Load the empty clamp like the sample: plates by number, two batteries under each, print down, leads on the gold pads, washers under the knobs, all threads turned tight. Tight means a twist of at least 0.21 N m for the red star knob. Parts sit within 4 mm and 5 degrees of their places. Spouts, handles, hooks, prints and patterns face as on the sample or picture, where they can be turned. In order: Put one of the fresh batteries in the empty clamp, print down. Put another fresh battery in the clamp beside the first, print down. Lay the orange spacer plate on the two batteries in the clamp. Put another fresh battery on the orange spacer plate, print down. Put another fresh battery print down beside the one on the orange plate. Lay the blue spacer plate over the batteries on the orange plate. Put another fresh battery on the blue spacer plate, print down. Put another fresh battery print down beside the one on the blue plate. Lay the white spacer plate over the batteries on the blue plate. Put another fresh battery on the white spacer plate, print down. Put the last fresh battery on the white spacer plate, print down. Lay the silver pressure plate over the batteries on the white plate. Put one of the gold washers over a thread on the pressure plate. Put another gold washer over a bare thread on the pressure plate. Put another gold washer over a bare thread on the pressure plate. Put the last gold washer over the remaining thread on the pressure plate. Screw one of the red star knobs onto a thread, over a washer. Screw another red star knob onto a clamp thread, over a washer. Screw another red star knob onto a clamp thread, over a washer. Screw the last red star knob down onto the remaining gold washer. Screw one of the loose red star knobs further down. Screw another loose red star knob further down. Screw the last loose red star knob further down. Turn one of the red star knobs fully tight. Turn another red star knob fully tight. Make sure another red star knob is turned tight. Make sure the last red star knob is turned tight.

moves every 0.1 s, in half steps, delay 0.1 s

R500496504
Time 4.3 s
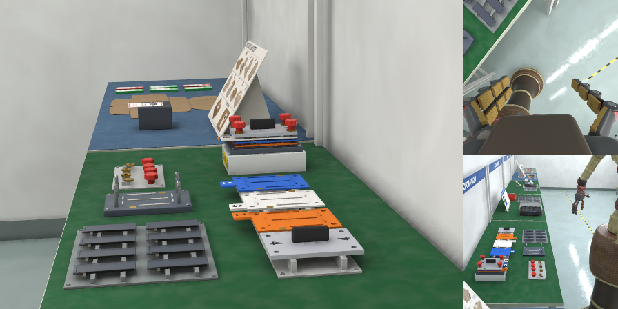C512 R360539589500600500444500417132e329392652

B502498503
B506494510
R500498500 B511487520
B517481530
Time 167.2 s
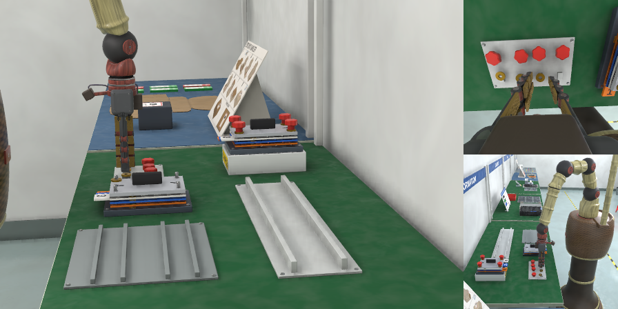C512 R437600711499600499511500401037e405435683

R498516498
R498508498
R496504496
hold
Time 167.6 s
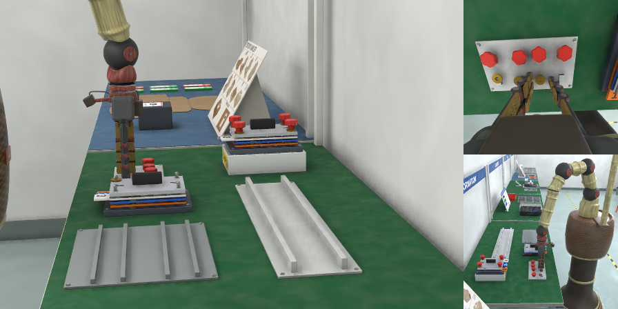C512 R437603711499600499511500401037e406438684

R498498498
R500496500500500500477
hold
hold
hold
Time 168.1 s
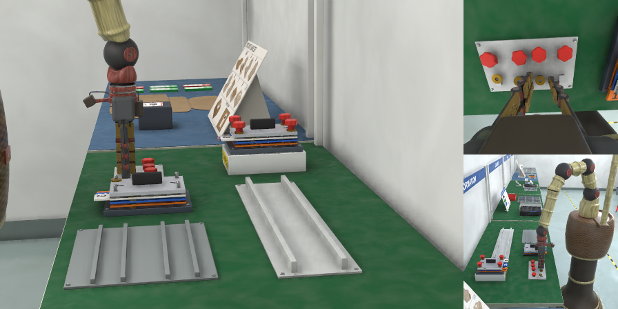C512 R437603711499600499511499401037e406438684

hold
hold
hold
hold
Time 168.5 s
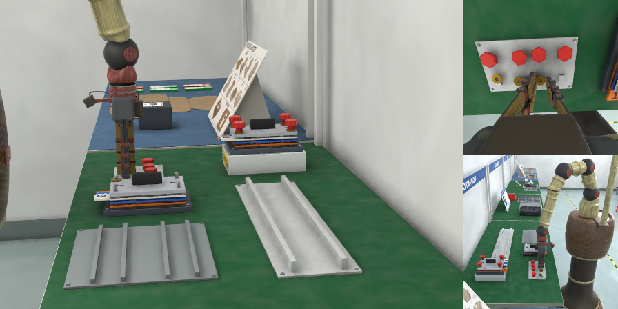C512 R437603711499600499511499401022e406438684

hold
hold
R498488498
R498476498
R498448496
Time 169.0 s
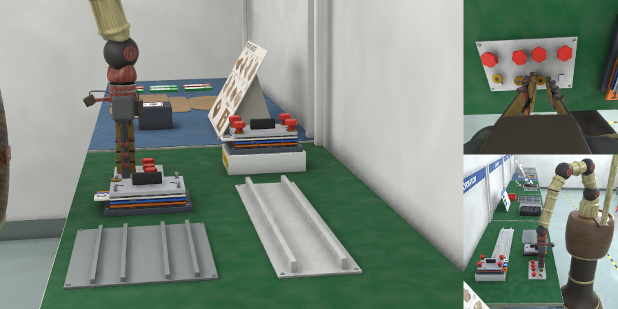C512 R437602712499600499511500401022e406438684

R501428492
R512422479
R521434459
R535460432
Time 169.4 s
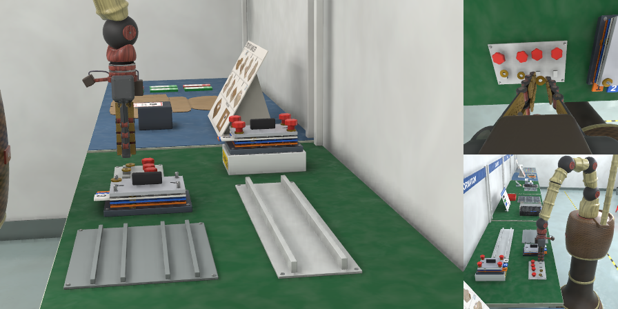C512 R438589709499600500511500401022e403428679

R548482413500500500500
R555496400
R557496398
R555496396
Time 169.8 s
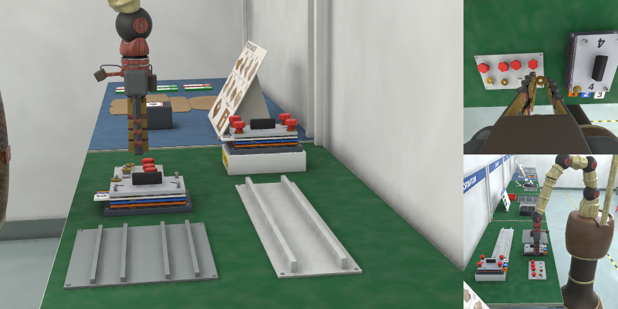C512 R449586691498600501511501401022e407424668

R553498396
R555498396
R557498396
R557496398
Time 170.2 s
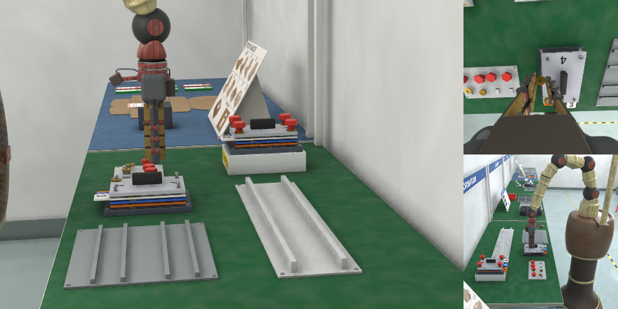C512 R460586670498600501511501401022e414424655

R555498402
R546508417
R533516436
R519520463
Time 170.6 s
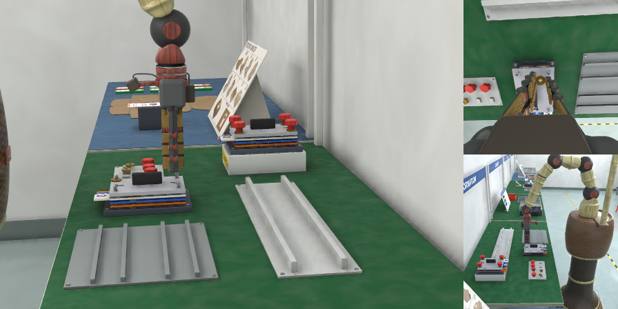C512 R471587652498600501511501401022e420426643

R509516485
R500508496
hold
R498496500
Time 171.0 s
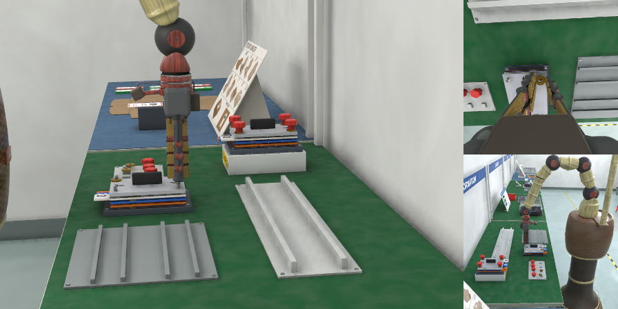C512 R473590648499600500511500401022e423430641

hold
hold
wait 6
R498500498
R498504498
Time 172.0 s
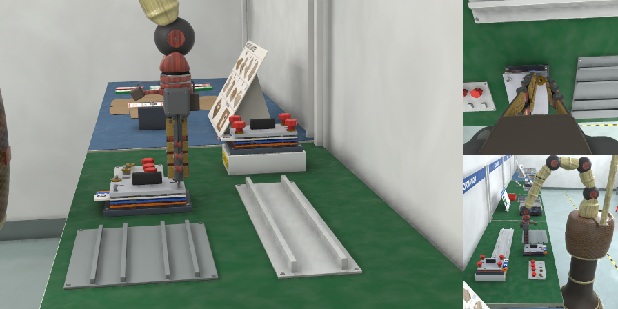C512 R473590649499600500512500401022e423430641

R498506498
R498506498
hold
hold
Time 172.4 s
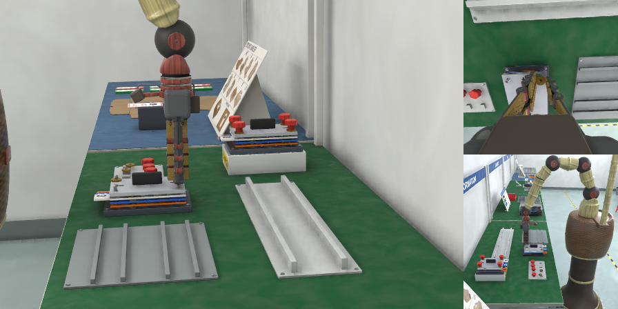C512 R473591648499600500511500401022e424431641

hold
hold
R498504500
R498510500
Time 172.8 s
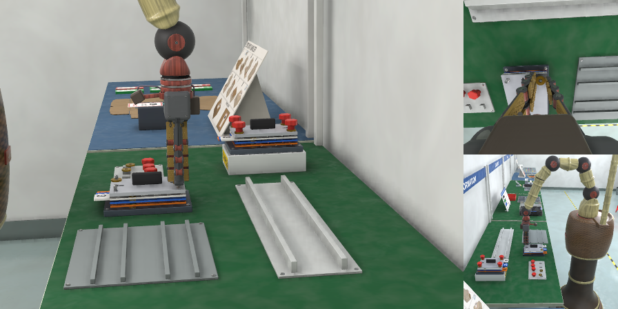C512 R473592648499600500511500401022e424431641

R498512500
R498506500
hold
R498498500
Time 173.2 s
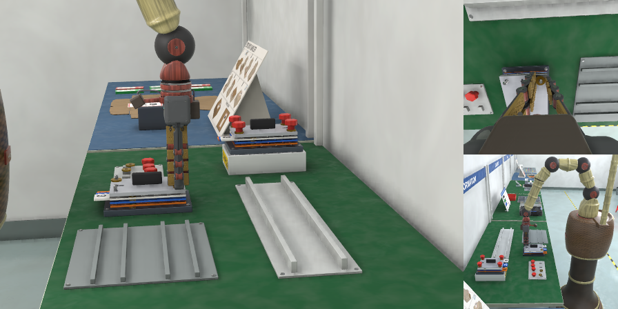C512 R473595648499600500511500401022e425433641

hold
hold
R498498500500500500514
hold
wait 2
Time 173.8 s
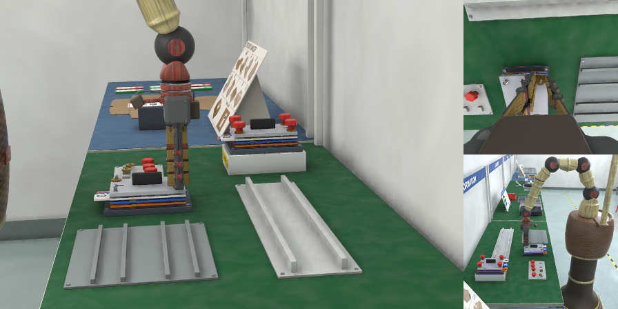C512 R473595649499600499512500401024e425433641

R498498498
hold
R498498498
hold
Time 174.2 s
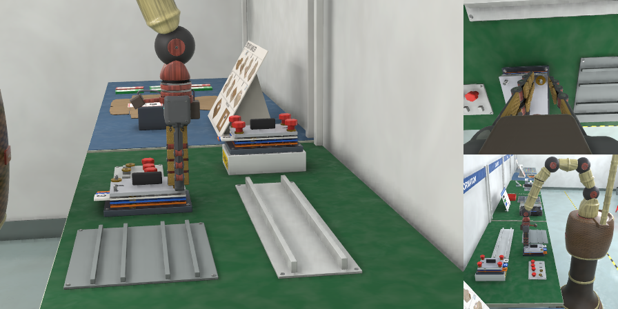C512 R473595649499600500512500401035e425433641

hold
R498490498
R498478498
R498460500
R496450502
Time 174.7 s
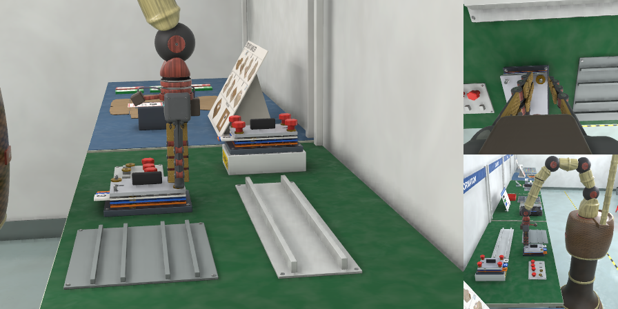C512 R473592649499600500512500401036e424432641

R491460513
R482478529
R470492556
R462496578
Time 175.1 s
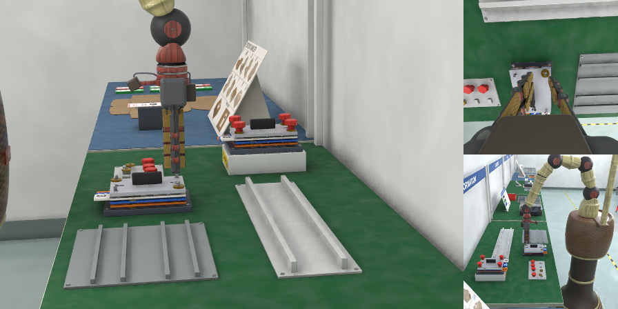C512 R470586653499600499511500401036e420426643

R453498593
R449496597
R447496599
R447498599
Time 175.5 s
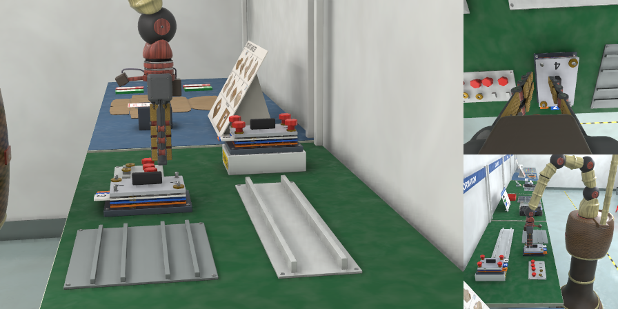C512 R461586672499600499511499401036e416425654

R447498599
R449498599
R449498599
R449500599
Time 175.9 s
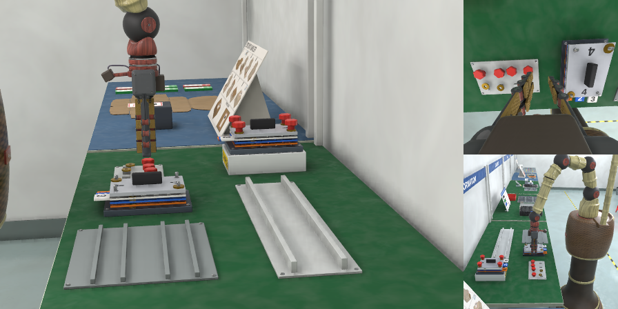C512 R451586693499600499511499401036e410424667

R449512599
R449526597
R453544591
R458554579
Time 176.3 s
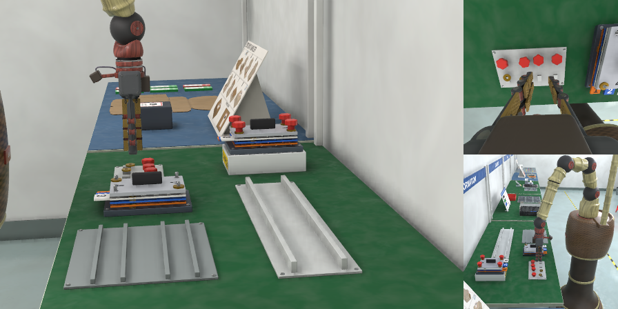C512 R440590714499600498512498401036e404427680

R470548556
R482528533
R493510512
hold
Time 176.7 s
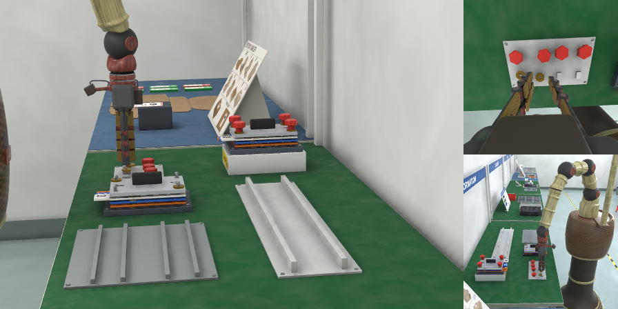C512 R435598725499600499512499401036e403436690

hold
hold
hold
hold
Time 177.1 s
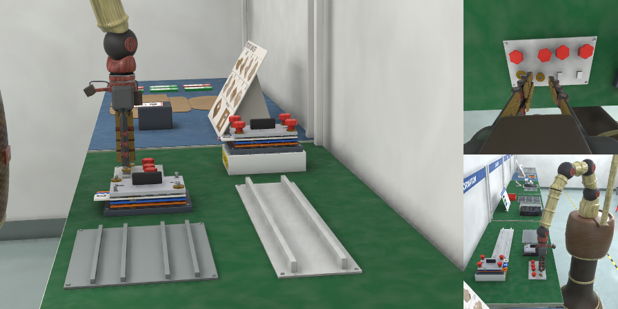C512 R435599724499600499512500401036e403436690

hold
hold
R498504498
R498514498
R498518498
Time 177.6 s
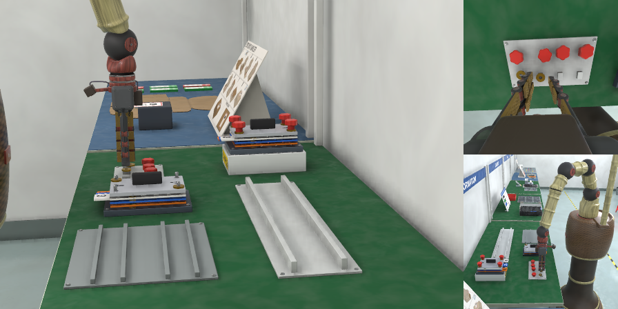C512 R435599725499600499512500401036e403437690

R500514500
R500508500
R498504498
hold
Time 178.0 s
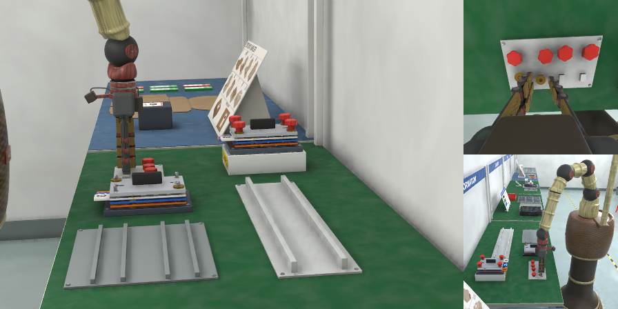C512 R435603725499600499512499401036e404440691

hold
R498496498500500500478
hold
hold
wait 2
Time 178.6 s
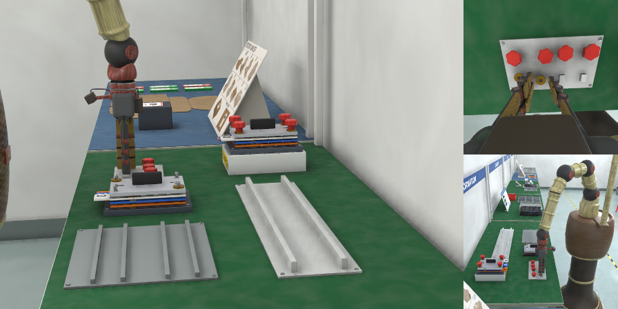C512 R435603725499600499512499401036e404440691

hold
hold
hold
hold
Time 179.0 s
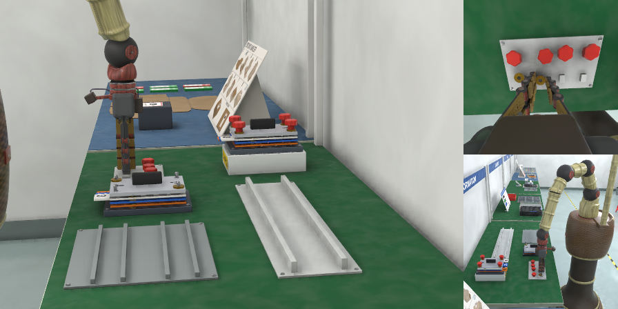C512 R435603725499600499512499401022e404440691

hold
R500488498
R500476498502500500490
R500452498
R498430494500500500500
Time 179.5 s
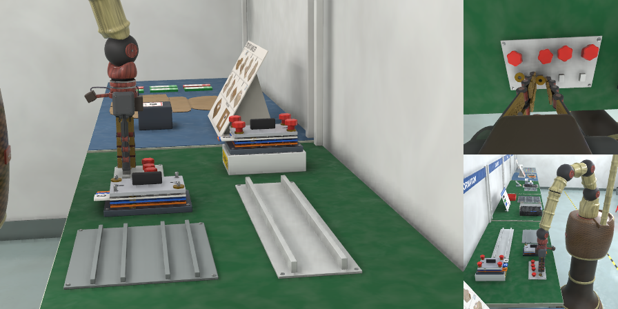C512 R436602725499600500512500401022e404439690

R499422480
R499432458
R501458428
R505480404
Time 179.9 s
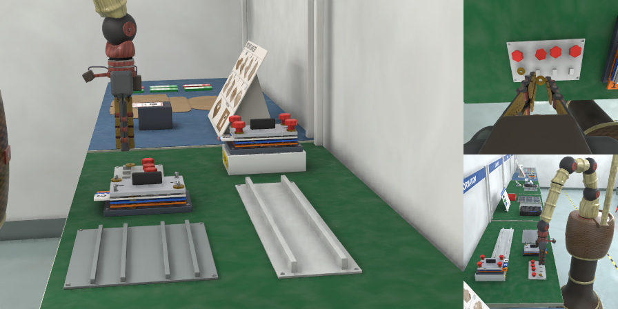C512 R435588721499600500512500401022e400427684

R504494390
R504496386
R504496386
R504496386
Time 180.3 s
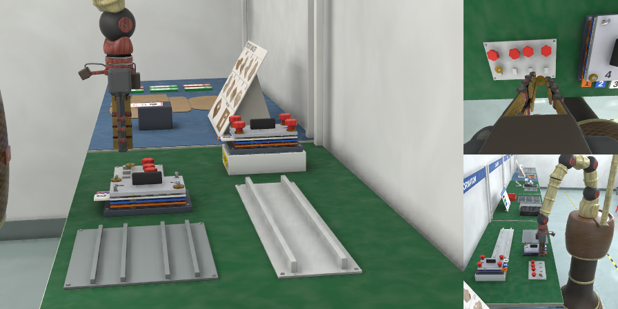C512 R437586700498600501512501401022e402422673

R502498384
R504498384
R504498384
R504498384
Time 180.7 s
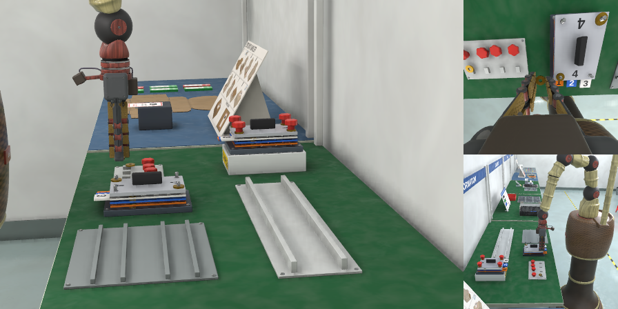C512 R438586677499600501512501401022e405419659

R504498386
R504498392
R504508410
R503516432
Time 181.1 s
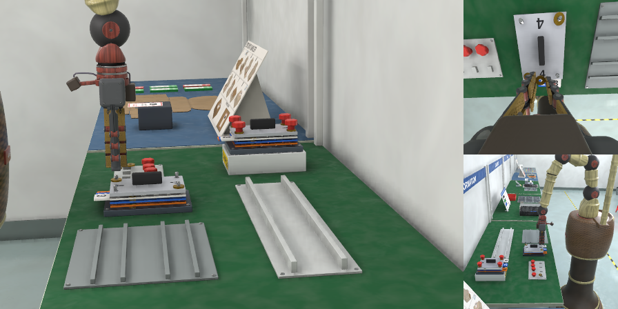C512 R439586654499600501512501401022e408418645

R501520462
R499518484
R498510496
hold
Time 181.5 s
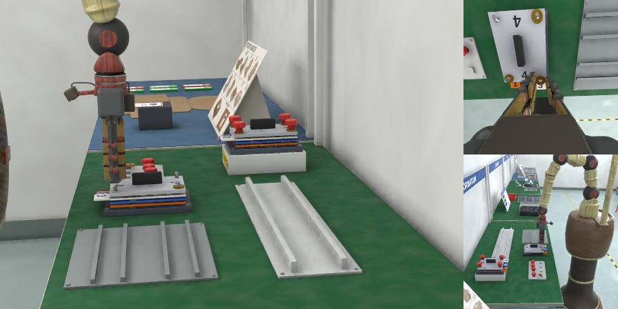C512 R440590644498600500512500401022e411421640

R498496498
hold
hold
hold
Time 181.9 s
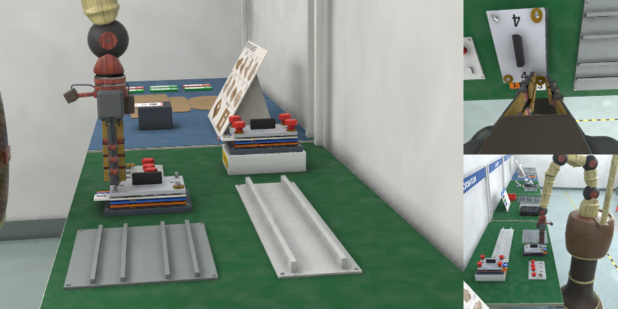C512 R440590644499600500512500401022e411421640

hold
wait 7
R498500498
R498504498
R498506498
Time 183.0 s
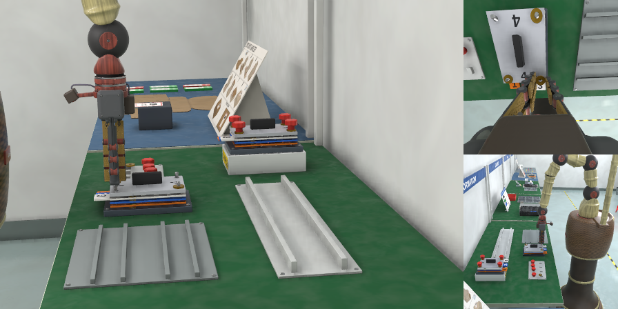C512 R440590644499600500512500401022e412421640

R498506498
hold
R498500498
hold
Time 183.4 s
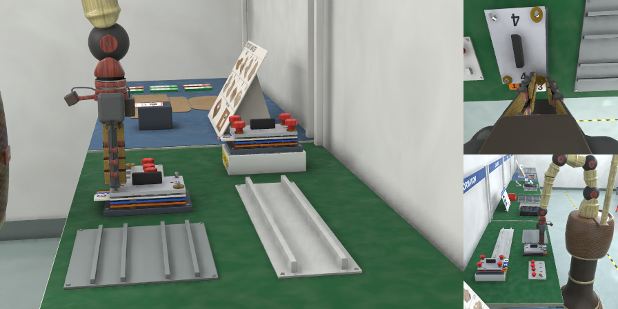C512 R440592645499600500512500401022e412423640

hold
R498504498
R498510498
R498512498
